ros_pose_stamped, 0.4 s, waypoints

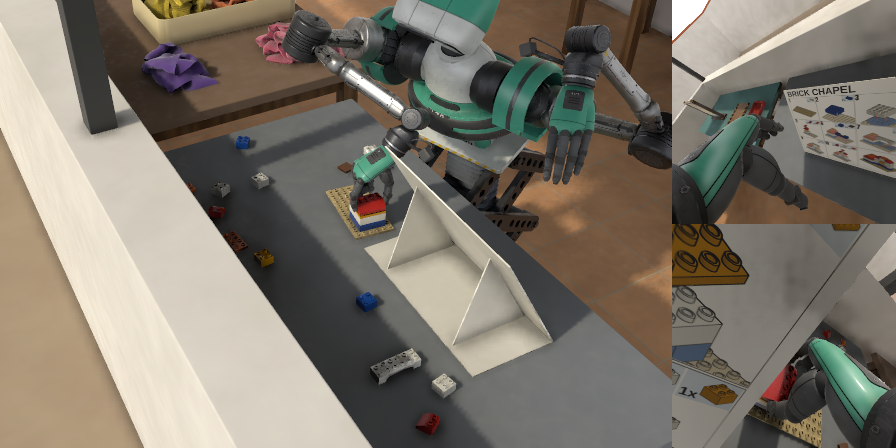R 459 39 69, 1 0 -100, 89 -46 1, 38, tips 15 10 124, 15 82 125, 6 45 63, -11 43 56, -22 42 51. L 389 422 337, 0 0 -100, -91 -42 0, 96, tips 15 12 123, 21 -106 124, 4 -106 125, -13 -107 122, -28 -104 102. Base. Camera 1584 971 1189, -57 -53 -63, -68 73 0
right_pose: {position: {x: 0.4591, y: 0.0388, z: 0.0685}, orientation: {x: 0.853, y: 0.522, z: 0.006, w: 0.005}}
right_gripper: {position: 0.0383}
right_thumb: {thumb_x: 0.0151, thumb_y: 0.0099, thumb_z: 0.1243}
right_index: {index_x: 0.0152, index_y: 0.0817, index_z: 0.1252}
right_middle: {middle_x: 0.0062, middle_y: 0.0447, middle_z: 0.0626}
right_ring: {ring_x: -0.0105, ring_y: 0.0429, ring_z: 0.0559}
right_little: {little_x: -0.0219, little_y: 0.0419, little_z: 0.0506}
left_pose: {position: {x: 0.3888, y: 0.4224, z: 0.3373}, orientation: {x: -0.843, y: 0.538, z: 0.000, w: 0.001}}
left_gripper: {position: 0.0960}
left_thumb: {thumb_x: 0.0151, thumb_y: 0.0120, thumb_z: 0.1231}
left_index: {index_x: 0.0211, index_y: -0.1057, index_z: 0.1242}
left_middle: {middle_x: 0.0040, middle_y: -0.1062, middle_z: 0.1253}
left_ring: {ring_x: -0.0125, ring_y: -0.1069, ring_z: 0.1215}
left_little: {little_x: -0.0281, little_y: -0.1044, little_z: 0.1022}
base: {forward: 0.0000, left: 0.0000, turn_left: 0.000}

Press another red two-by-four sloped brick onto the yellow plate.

right_pose: {position: {x: 0.4563, y: 0.0389, z: 0.0545}, orientation: {x: 0.852, y: 0.524, z: -0.001, w: 0.005}}
right_gripper: {position: 0.0237}
right_thumb: {thumb_x: 0.0170, thumb_y: 0.0449, thumb_z: 0.1174}
right_index: {index_x: 0.0190, index_y: 0.0455, index_z: 0.1164}
right_middle: {middle_x: 0.0062, middle_y: 0.0447, middle_z: 0.0625}
right_ring: {ring_x: -0.0103, ring_y: 0.0428, ring_z: 0.0558}
right_little: {little_x: -0.0213, little_y: 0.0415, little_z: 0.0509}
left_pose: {position: {x: 0.3894, y: 0.4237, z: 0.3379}, orientation: {x: -0.843, y: 0.538, z: 0.000, w: 0.001}}
base: {forward: -0.0001, left: -0.0004, turn_left: 0.000}
